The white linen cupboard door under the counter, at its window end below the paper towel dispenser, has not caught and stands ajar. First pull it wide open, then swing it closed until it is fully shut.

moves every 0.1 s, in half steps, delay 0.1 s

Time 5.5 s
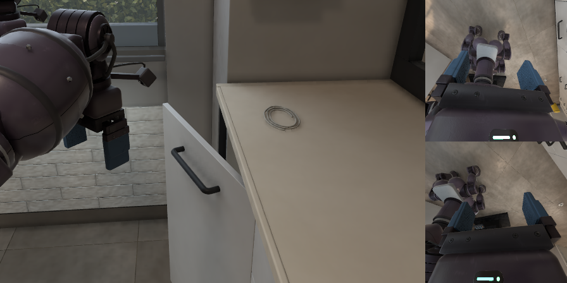C528 R451582392501600500577499437094e423560313 L381580485499600500578500437094e337546558

hold
R506508508504498498500
R514520518512494494500
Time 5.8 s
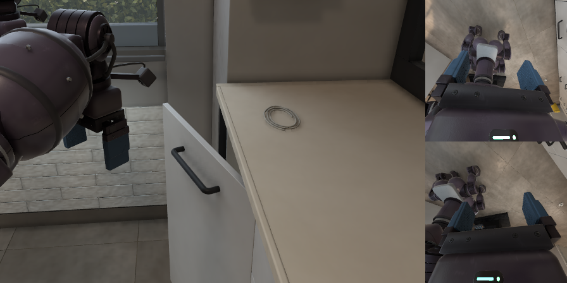C528 R451582392501600500577499437094e423560313 L381580485499600500578500437094e337546558

R526538532520488488500
R538554546528482482500
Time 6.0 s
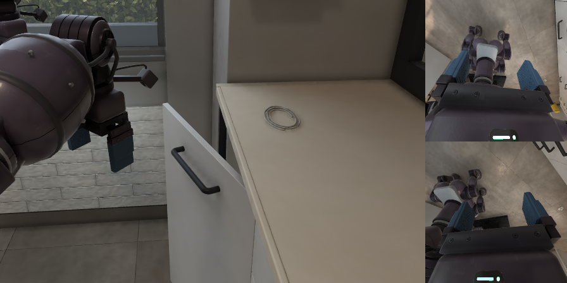C528 R453584394503600503578500438094e423561313 L381580485499600500578500437094e337546558

R548568558530480474500
R552576566530478468500
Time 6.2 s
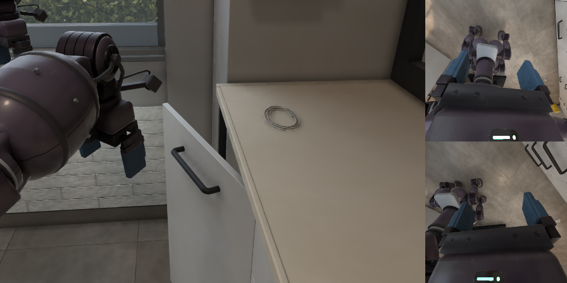C528 R458591399510598515583501444094e423565313 L381580485499600500578500437094e337546558

R552578570528476462500
R550578574526474458500e514534512
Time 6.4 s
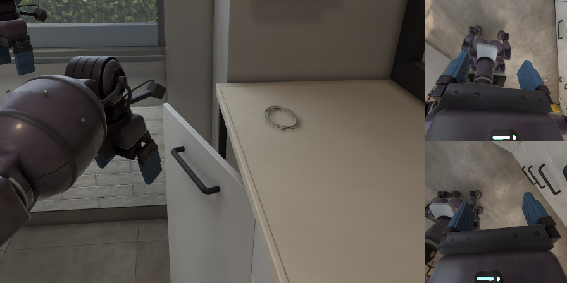C528 R463599406519595526587496451094e424570313 L381580485499600500578500437094e337546558

R546578578520474454500
R540576582516476450500
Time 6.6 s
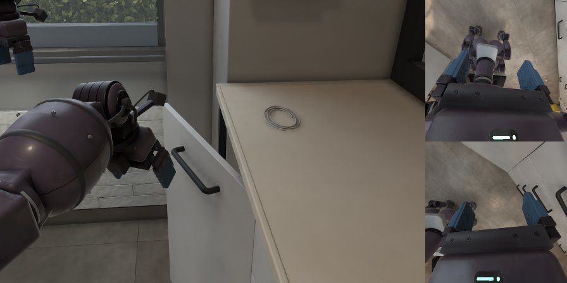C528 R468607414530588536590486458094e425573314 L381580485499600500578500437094e337546558

R532574584514476448500
R526568584510474446488
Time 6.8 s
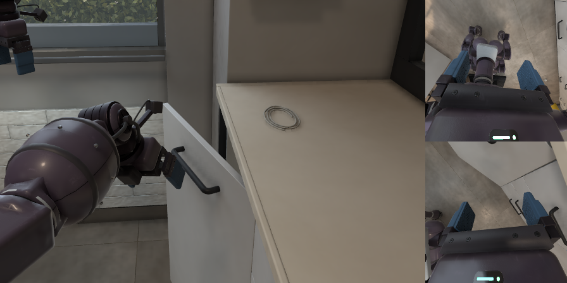C528 R472614422541580543590472465094e429576317 L381580485499600500578500437094e336546558

R518562584506476446500
R512556584502478446478
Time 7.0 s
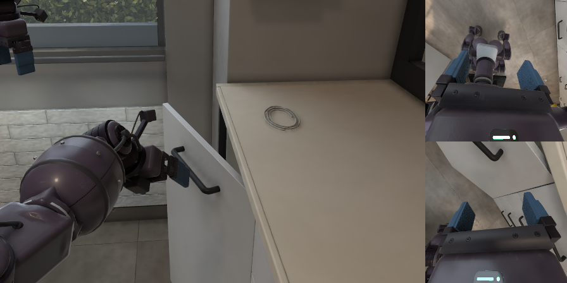C528 R474620428549573548587461470094e434580321 L381580485499600500578500437094e337546558

R506552584498480446500e536594560
R502548582496484446466
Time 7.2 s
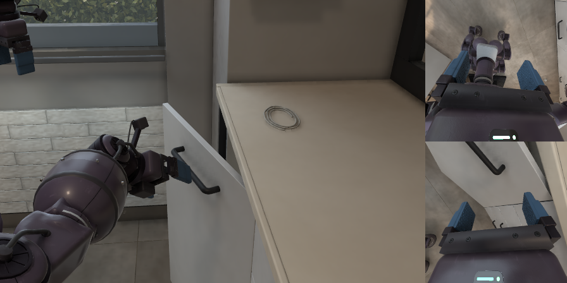C528 R476627438560560553578441478090e439587326 L381580485499600500578500437094e337546558

R498546582492488446500
R494544582488492444481
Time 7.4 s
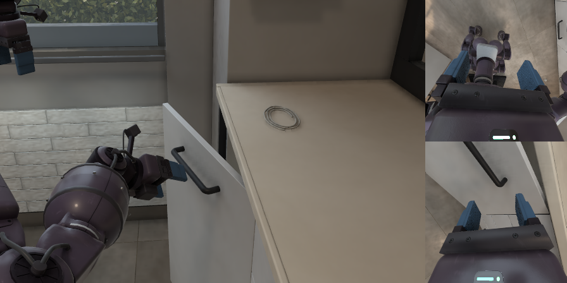C528 R476632446567549555567427483061e442598333 L381580485499600500578500437094e337546558

R490544584484496442500
R486542584482502442500
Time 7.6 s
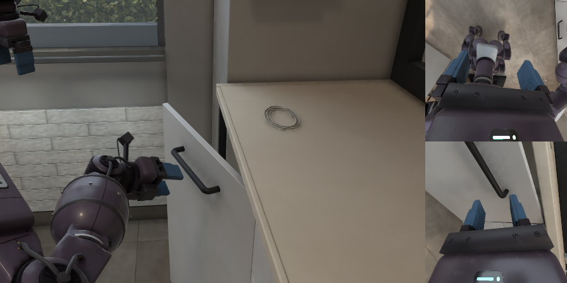C528 R476635453573540555555418487049e443609341 L381580485499600500578500437094e337546558

R482536580480506446500
R480530572480510454500
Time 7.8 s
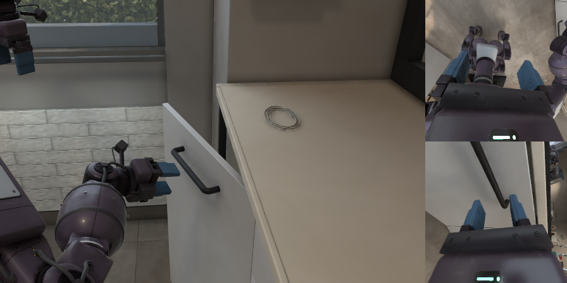C528 R474640463582525552532406494049e442621350 L381580485499600500578500437094e337546558

R480520558484510464500
R482514542488510474500
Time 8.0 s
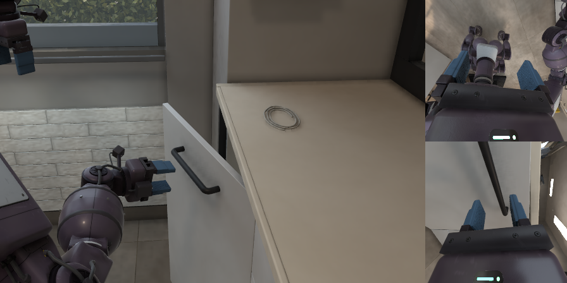C528 R472643470587515547517402500049e440630360 L381580485499600500578500437094e337546558

R488508524492506484500
hold
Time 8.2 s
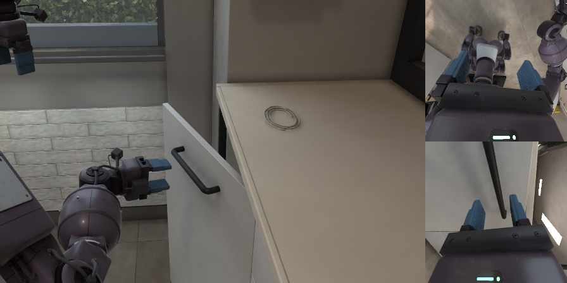C528 R470644474589510544509400503049e438635367 L381580485499600500578500437094e337546558

hold
hold
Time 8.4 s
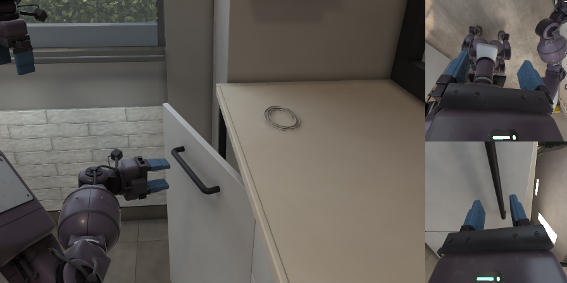C528 R470645474590508543507400504049e438637369 L381580485499600500578500437094e337546558

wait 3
R502500498
hold
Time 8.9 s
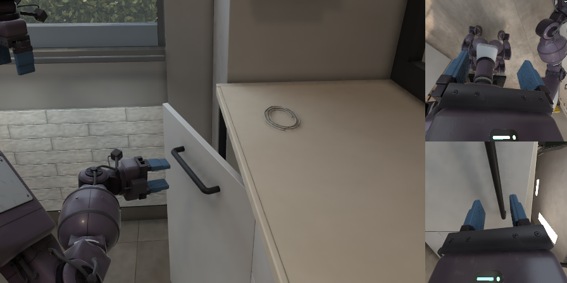C528 R470645474590509544508400504049e438637369 L381580485499600500578500437094e337546558

hold
hold
R524502512
